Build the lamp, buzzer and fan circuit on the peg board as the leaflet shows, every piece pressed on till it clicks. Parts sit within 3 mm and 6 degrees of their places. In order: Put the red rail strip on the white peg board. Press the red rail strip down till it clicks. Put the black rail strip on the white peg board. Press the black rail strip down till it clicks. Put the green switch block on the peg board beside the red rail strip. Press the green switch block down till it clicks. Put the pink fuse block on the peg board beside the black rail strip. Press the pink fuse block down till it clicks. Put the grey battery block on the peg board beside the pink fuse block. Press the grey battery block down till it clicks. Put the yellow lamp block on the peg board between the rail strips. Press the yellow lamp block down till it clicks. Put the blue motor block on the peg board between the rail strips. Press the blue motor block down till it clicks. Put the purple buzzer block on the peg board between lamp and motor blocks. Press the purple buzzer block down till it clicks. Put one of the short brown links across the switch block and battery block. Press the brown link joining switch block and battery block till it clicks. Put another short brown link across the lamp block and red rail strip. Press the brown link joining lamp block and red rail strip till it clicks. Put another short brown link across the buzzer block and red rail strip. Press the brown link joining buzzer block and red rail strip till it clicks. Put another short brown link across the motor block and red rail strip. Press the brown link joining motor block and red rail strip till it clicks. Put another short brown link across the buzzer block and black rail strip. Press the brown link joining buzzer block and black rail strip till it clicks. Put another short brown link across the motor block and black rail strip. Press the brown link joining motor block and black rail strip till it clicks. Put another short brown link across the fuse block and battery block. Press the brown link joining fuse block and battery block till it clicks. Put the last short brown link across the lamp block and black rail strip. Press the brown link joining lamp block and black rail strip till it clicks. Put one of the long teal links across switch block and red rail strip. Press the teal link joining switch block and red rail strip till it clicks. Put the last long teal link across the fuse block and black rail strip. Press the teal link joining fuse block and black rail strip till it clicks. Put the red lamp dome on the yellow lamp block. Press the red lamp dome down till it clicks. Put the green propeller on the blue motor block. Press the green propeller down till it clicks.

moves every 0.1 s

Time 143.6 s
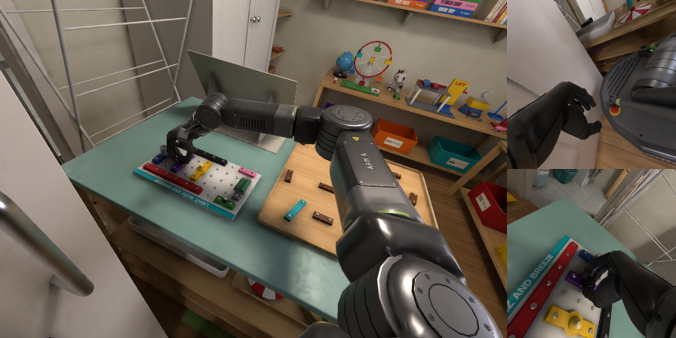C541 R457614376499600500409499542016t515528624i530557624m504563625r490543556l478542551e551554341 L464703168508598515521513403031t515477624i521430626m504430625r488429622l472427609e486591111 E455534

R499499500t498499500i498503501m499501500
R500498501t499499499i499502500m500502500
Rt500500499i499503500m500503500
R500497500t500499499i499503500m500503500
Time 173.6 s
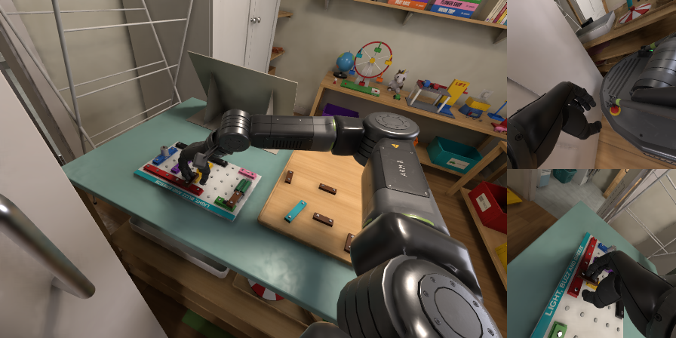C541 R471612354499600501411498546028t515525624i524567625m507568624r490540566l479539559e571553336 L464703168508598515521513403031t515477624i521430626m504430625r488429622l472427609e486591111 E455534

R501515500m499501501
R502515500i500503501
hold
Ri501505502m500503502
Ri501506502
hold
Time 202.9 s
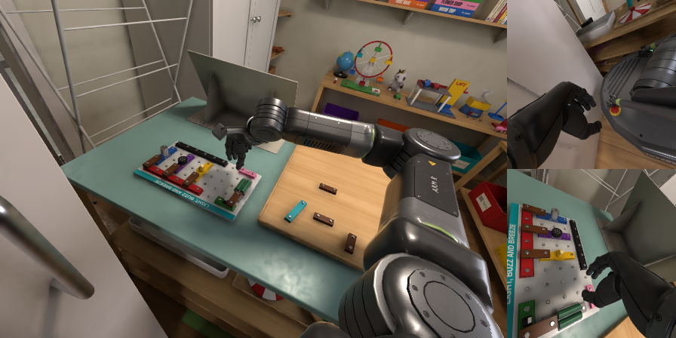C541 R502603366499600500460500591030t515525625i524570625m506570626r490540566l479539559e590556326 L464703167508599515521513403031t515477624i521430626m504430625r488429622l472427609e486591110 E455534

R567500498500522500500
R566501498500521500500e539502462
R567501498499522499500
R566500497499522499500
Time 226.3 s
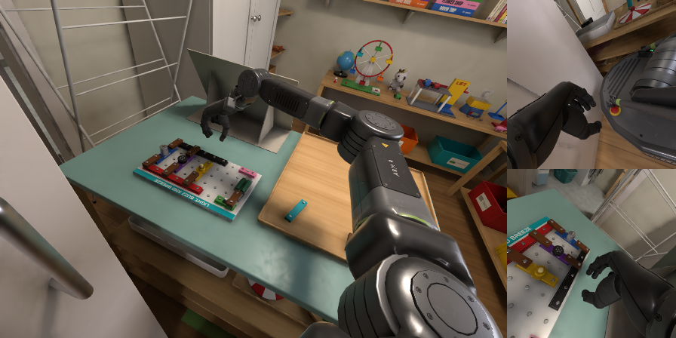C541 R483600392500600501408500540030t515524624i524570625m506570625r490540566l478539560e565554337 L464702167508599515521513403031t515477624i521430626m504430625r488429622l472427609e486590110 E455534

R545497497
R532497498
R518498499
R507499499
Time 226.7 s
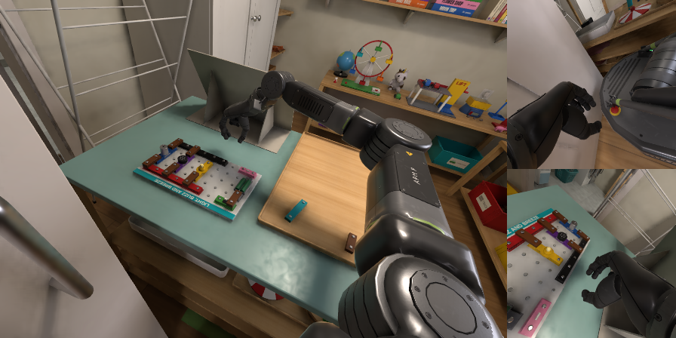C541 R496599391500600500408500539030t515524624i524570625m506570625r490540566l478539560e577555333 L464702167508599515521513403031t515477624i521430626m504430625r488429622l472427609e486590110 E455534

hold
hold
hold
B499499495
B496496481
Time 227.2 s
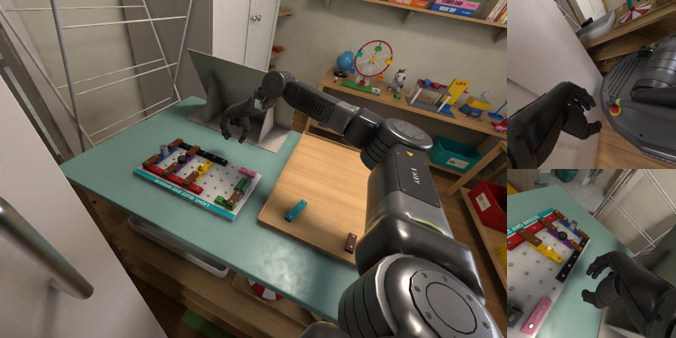C541 R496599391500600500408500539030t515524624i524570625m506570625r490540566l478539560e577555333 L465702167508599515521513403031t515477624i521430626m504430625r488429622l472427609e487590110 E455534

B492492462
B489489449
B488488447
B490490455
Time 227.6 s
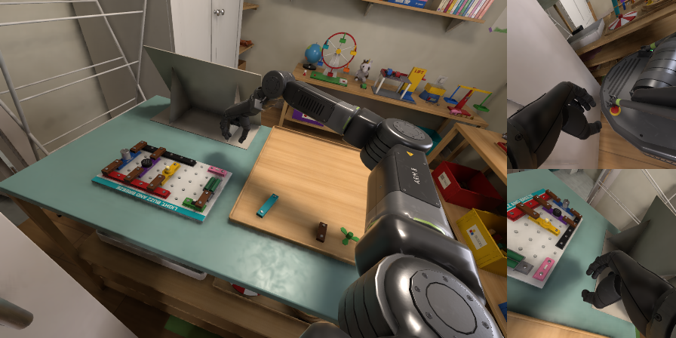C541 R496599391500600500408500539030t515524624i524570625m506570625r490540566l478539560e577555333 L464702167508599515521513403031t515477624i521430626m504430625r488429622l472427609e486590110 E455534

B494494471
hold
hold
hold
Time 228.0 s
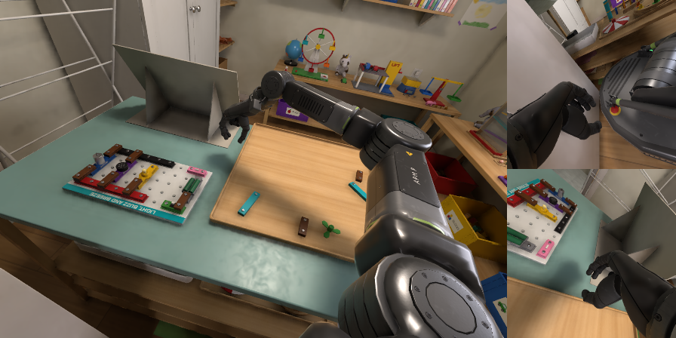C541 R495599391500600500408500539030t515524624i524570625m506570625r490540566l478539560e577555333 L464702167509599515521513403031t515477624i521430626m504430625r488429622l472427609e486590110 E455534

hold
hold
hold
hold
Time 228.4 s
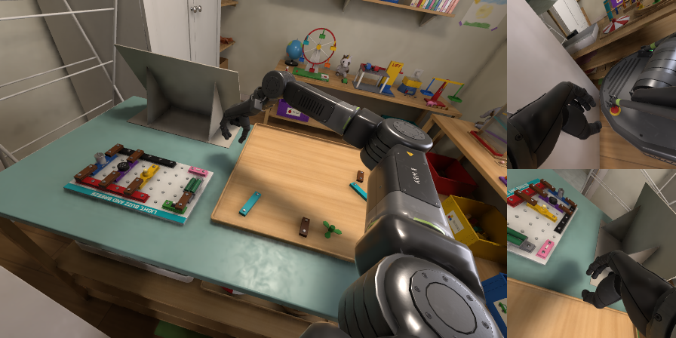C541 R496599391500600500408500539030t515524624i524570625m506570625r490540566l478539560e577555333 L464702167508599515521513403031t515477624i521430626m504430625r488429622l472427609e486590110 E455534

hold
R510500499
R524500498
R542501497
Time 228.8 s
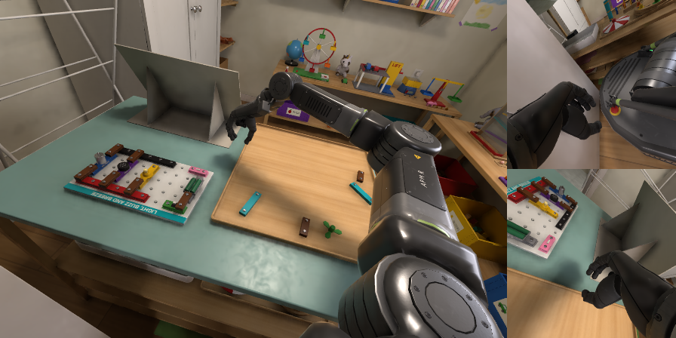C541 R503599390500600500408500539030t515524624i524570625m506570625r490540566l478539560e581555331 L465702167508599515521513403031t515477624i521430626m504430625r488429622l472427609e487590110 E455534

R555501496
R563502496
R566501495
R566502495500501500500
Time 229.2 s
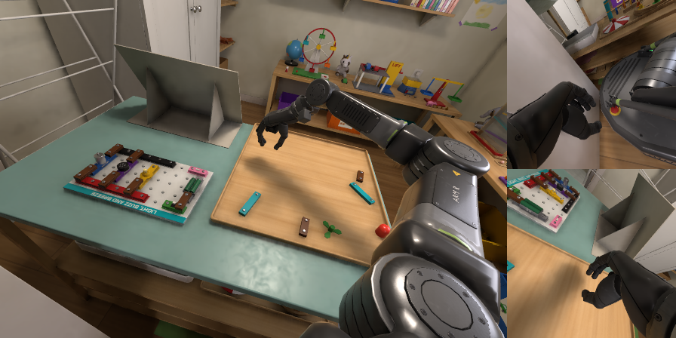C541 R529600389500600501408500540030t515524624i524570625m506570625r490540566l478539560e595555321 L464702167508599515521513403031t515477624i521430626m504430625r488429622l472427609e486590110 E455534

R567502495
R566502495
R566502496e521500475
R565502496e517503478
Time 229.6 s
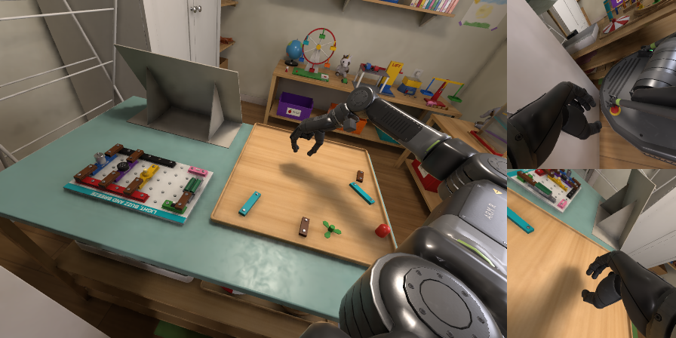C541 R557601387500600501408499540030t515524624i524570625m506570625r490540566l478539560e606554309 L464702167508599515521513403031t515477624i521430626m504430625r488429622l472427609e486590110 E455534

R566501496e514503480
R566501495499501499500e511502484
R567502495
R566502495
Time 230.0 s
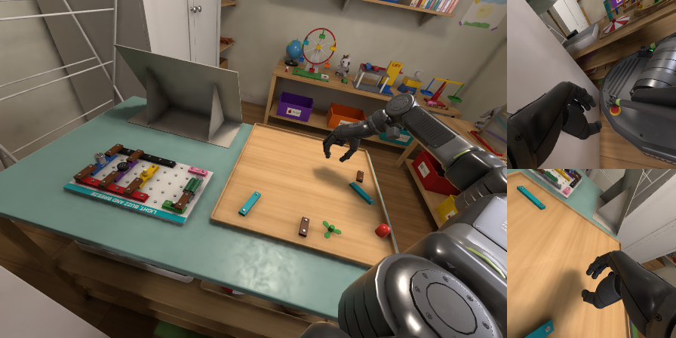C541 R582602385500600500409500541030t515524624i524570625m506570625r490540566l478539560e611555302 L464702167508599515521513403031t515477624i521430626m504430625r488429622l472427609e486590110 E455534

R563502495
R556502496
R547504497
R532507498
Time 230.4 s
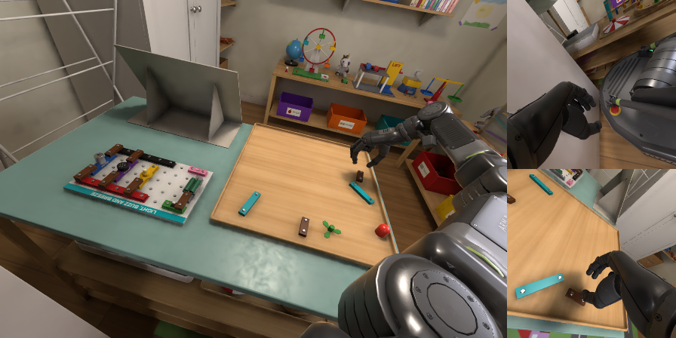C541 R608604383500600500409500541030t515524624i524570625m506570625r490540566l478539560e611556303 L464702167508599515521513403031t515477624i521430626m504430625r488429622l472427609e486590110 E455534

R517509499
R506506500
R501501500
R499499500
hold
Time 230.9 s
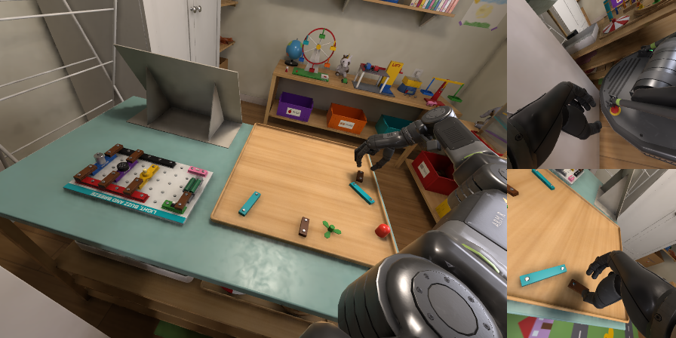C541 R611606383500600500409500541030t515524624i524570625m506570625r490540566l478539560e610556305 L464702167508599515521513403031t515477624i521430626m504430625r488429622l472427609e486590110 E455534

hold
R500505501500501500500
R500512502
R500518501
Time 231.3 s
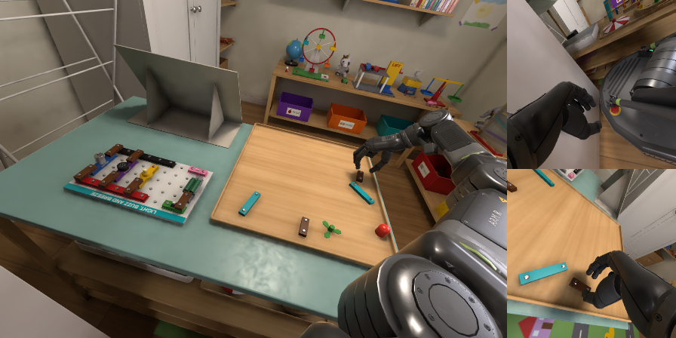C541 R611610384500600500409500542030t515524624i524570625m506570625r490540566l478539560e609556305 L464702167508599515521513403031t515477624i521430626m504430625r488429622l472427609e486590110 E455534

R500520501
R500518500
R499513500t500502500i500498500m500498500
R498507500t500504500i500496500m500496500
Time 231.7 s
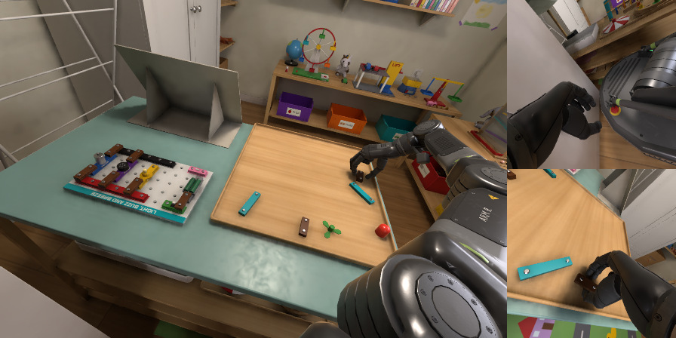C541 R612617384500600500409500542029t515525624i524569625m506569625r490540566l478539560e608558306 L464702167508599515521513403031t515477624i521430626m504430625r488429622l472427609e486590110 E455534

R498503500i500496500
Rt500504500i500496500m500496500
Rt500503500i500496500m500496500
Rt500503500i500496500m500496500
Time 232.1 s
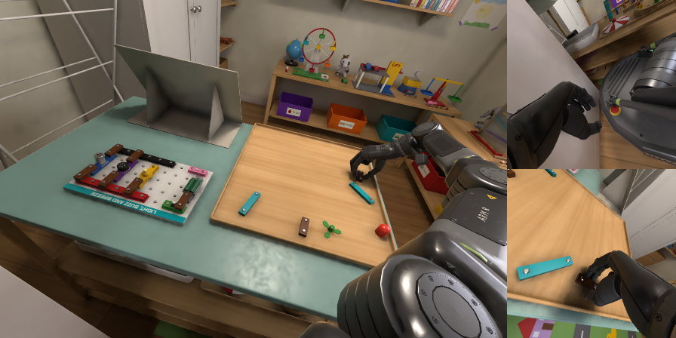C541 R611617384500600500409500542019t515530624i524564625m506564625r490540566l478539560e608558306 L464702167508599515521513403031t515477624i521430626m504430625r488429622l472427609e486590110 E455534

Rt500503500i500496500m500496500
Rt500499500i500495500m500495500
Rt500506498i499498499m500498499r500500499l501500499
Rt501515496i499495498m499496498r500500497l501500497
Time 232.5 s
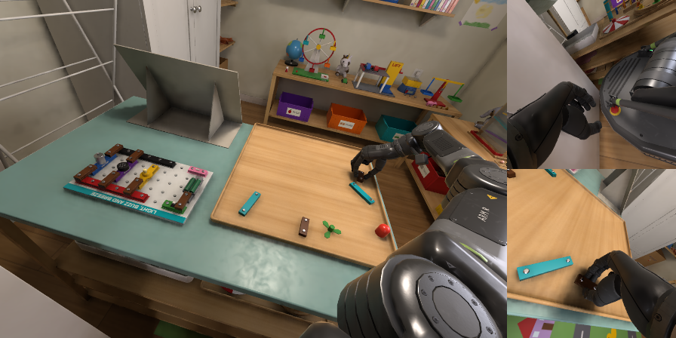C541 R611617384500600500409500542017t515529624i523561625m507561625r490540565l479539559e608558306 L464702167508599515521513403031t515477624i521430626m504430625r488429622l472427609e486590110 E455534

Rt502522493i499494497m499494496
Ri499492497m499492496r500500497l501500497
Ri499490497m500490496r500500497l501500498
Rr500500497l500500498
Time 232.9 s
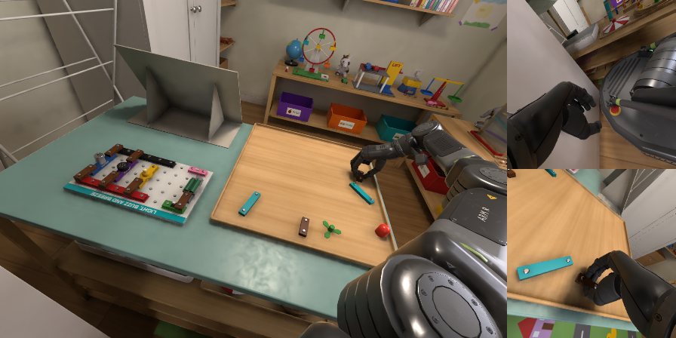C541 R611617384500600500409500542015t515532624i524562625m506562625r490540561l479539556e608558306 L464702167508599515521513403031t515477624i521430626m504430625r488429622l472427609e486590110 E455534

R499493500t502518494r500500497l500500498
R499483500
R490472498m499491496r500501497l500501498
R476464496
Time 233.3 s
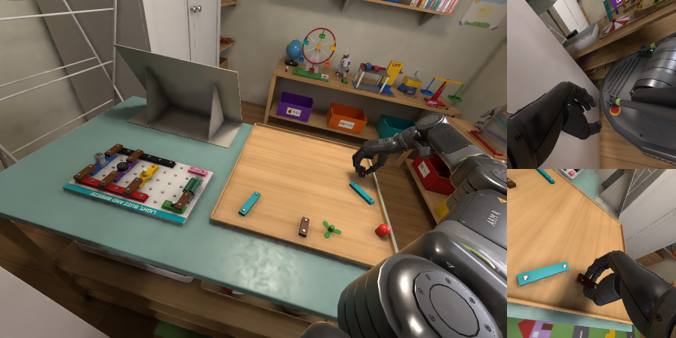C541 R610612383500600500409500542015t515532624i524561625m506562625r491540559l479540554e609557305 L464702167508599515521513403031t515477624i521430626m504430625r488429622l472427609e486590110 E455534

R460467493
R445479491500498500500r499501498l500501498
R437492490500496500500
R433498490500496501500
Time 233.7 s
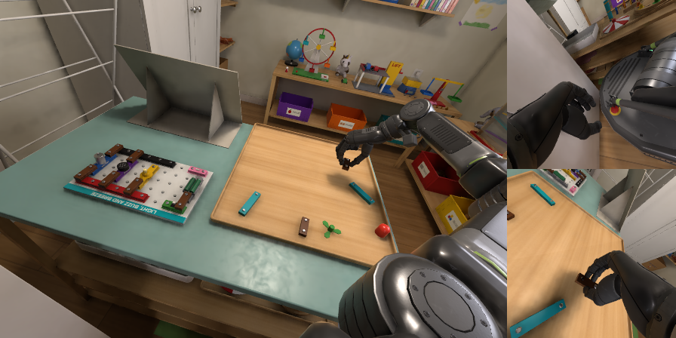C541 R590603380501600500408501540015t515532624i524562625m506562625r490541556l478541551e614555298 L464702167508599515521513403031t515477624i521430626m504430625r488429622l472427609e486591110 E455534

R433499490500497501500r500502499l500501499
R434499490500497501500e499502502
R433499490500497500500
R433499490500497500500
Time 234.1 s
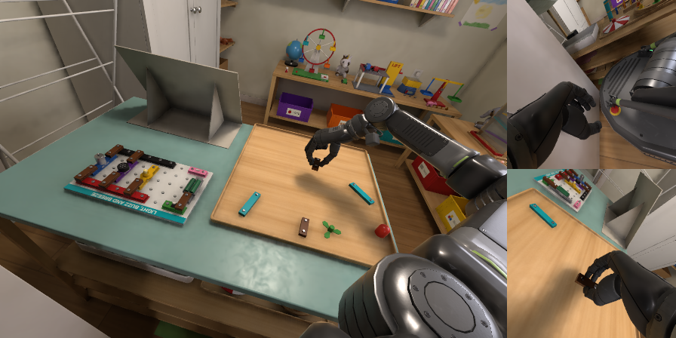C541 R560603376501600500406500535015t515532624i524562625m506562625r490543555l478542551e613555299 L464703167508599515521513403031t515477624i521430626m504430625r488429622l472427609e486591110 E455534

R433500489500497500500
R434499490500497501500
R435499490500497501500
R434499490500497500500
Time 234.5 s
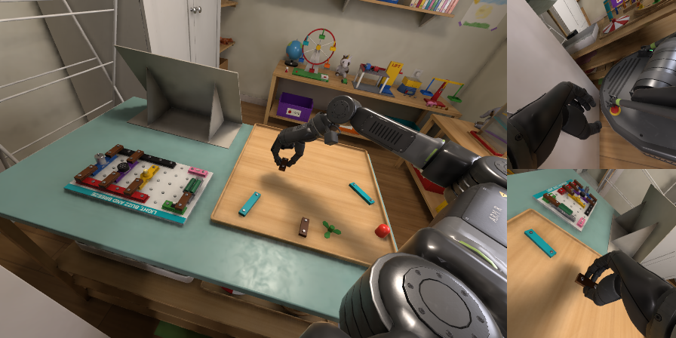C541 R533603371500600500405500531015t515532624i524562625m506562625r490543555l478542551e608554307 L464703167508599515521513403031t515477624i521430626m504430625r488429622l472427609e486591110 E455534

R435499490500497500500
R434499489500497500500
R434499489500497500500
R435499490500497501500
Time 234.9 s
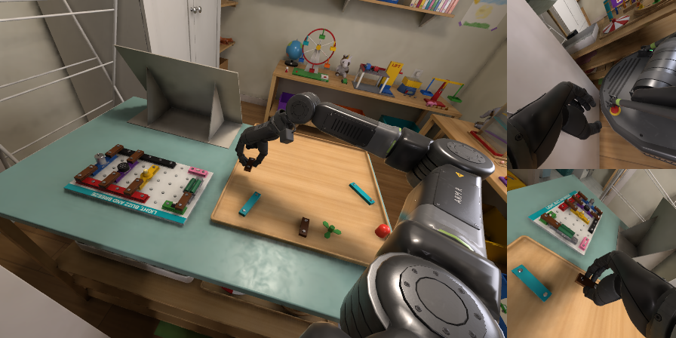C541 R510603367501600500404501527015t515532624i524562625m506562625r490543555l478542551e597555320 L464703167508599515521513403031t515477624i521430626m504430625r488429622l472427609e486591110 E455534

R435499491500497501500
R435500490500497500500
R441502490500497500500e458501525
R448505491e464499519
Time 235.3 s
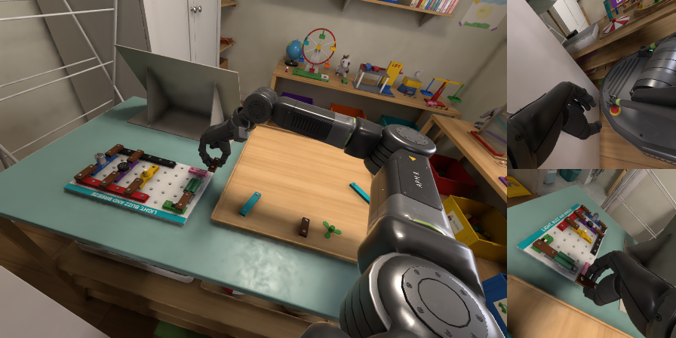C541 R481603362500600499403500522015t515532624i524562625m506562625r490543555l478542551e580557331 L464702167508599515521513403031t515477624i521430626m504430625r488429622l472427609e487590110 E455534

R463509495
R480514497
R492513499
R498507500
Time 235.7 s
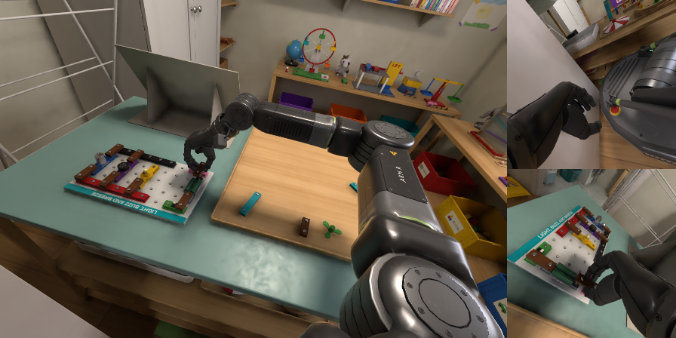C541 R474608361500600500403500522015t515532624i524562625m506562625r490543555l478542551e572558335 L465702167508599515521513403031t515477624i521430626m504430625r488429622l472427609e487590110 E455534

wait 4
R500500500
hold
R500500500
hold
hold
hold
R500501502501500501500
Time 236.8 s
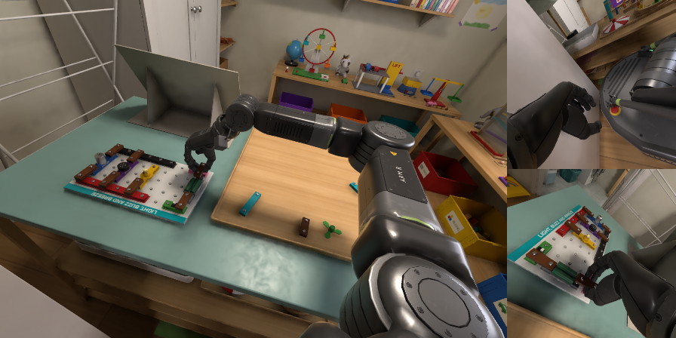C541 R474608361500600500403500522015t515532624i524562625m506562625r490543555l478542551e572558335 L464702167508599515521513403031t515477624i521430626m504430625r488429622l472427609e487590110 E455534

R501503503501501502500
R501506502
R499509500500501501500i498490496
R499508500
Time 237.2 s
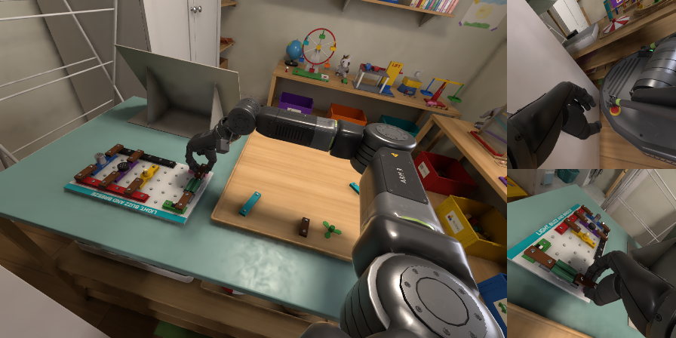C541 R474610362498600501403498523015t515532624i524562625m506562625r490543555l478542551e573559335 L464702167508599515521513403031t515477624i521430626m504430625r488429622l472427609e486590110 E455534

R499505500
R499502499
R498501498
R498501498
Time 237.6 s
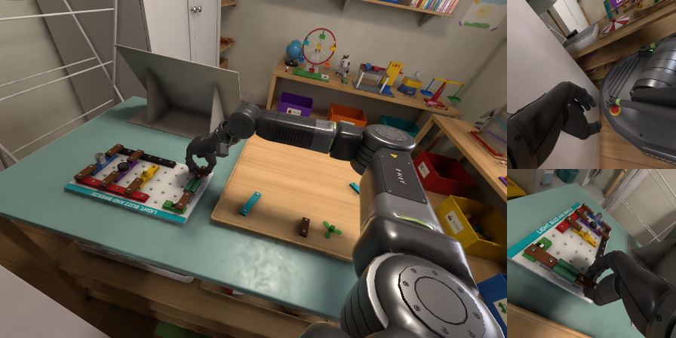C541 R474612362497600501403497524015t515532624i524561625m506562625r490543555l478542551e573559334 L464702167508599515521513403031t515477624i521430626m504430625r488429622l472427609e487590110 E455534

R499503499
R499504500
R499503500
R499503500
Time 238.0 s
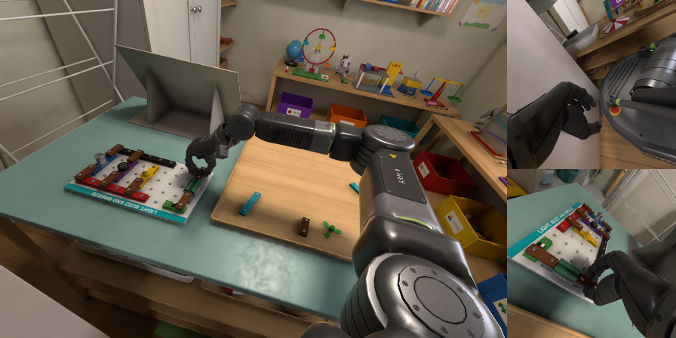C541 R474613361497600501403497524015t515532624i524561625m506561625r490543555l478542551e573560335 L464703167508599515521513403031t515477624i521430626m504430625r488429622l472427609e486591110 E455534

hold
hold
R499501501499500498500t502514496i498493498m500493498
R499500501499500497500t501505499i499497499m500498499
Rt500499500i500501500m500501500
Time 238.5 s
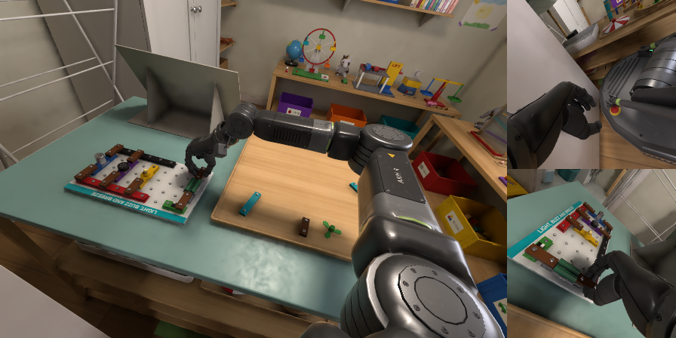C541 R474613361500600500403500524016t515531624i523562625m506562625r490543555l478542551e572559335 L464703167508599515521513403031t515477624i521430626m504430625r488429622l472427609e487591110 E455534

Rt500499500i501501500
Rt500499500i501502500m500502500
Rt500498500i500502500m500502500
hold
R499498500t500498500i500502500m500502500
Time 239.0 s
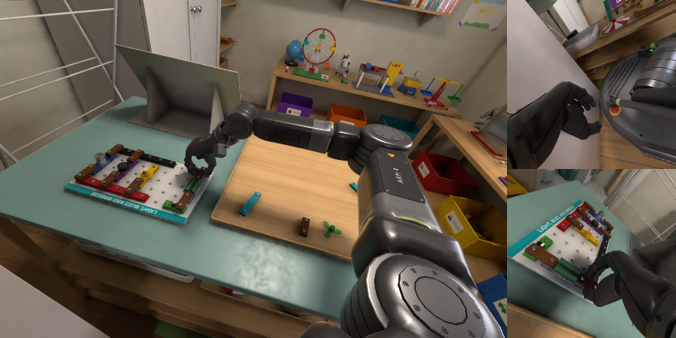C541 R474614361500600500403500524021t515528624i524565625m506564625r490543555l478542551e572559335 L464702167508599515521513403031t515477624i521430626m504430625r488429622l472427609e487590110 E455534

R499492500t500497500i500503500m500503500r500499502l500499501
R499486500m500503500r500498506l501498505
R504488498i500502500r500498504l501497505
R509493497m500502500r500499506l501498506
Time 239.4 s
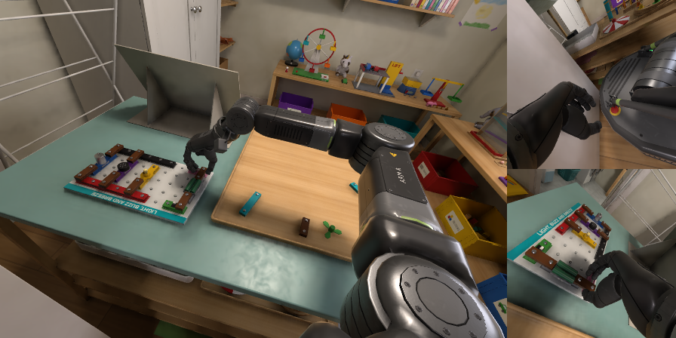C541 R475610361500600500403500524027t515526624i524567625m506568625r490541560l478540555e573559335 L465702167508599515521513403031t515477624i521430626m504430625r488429622l472427609e487590110 E455534

R511498497r500499505l500500503
R508500498l500500503
R504502499
R501503499r500500502
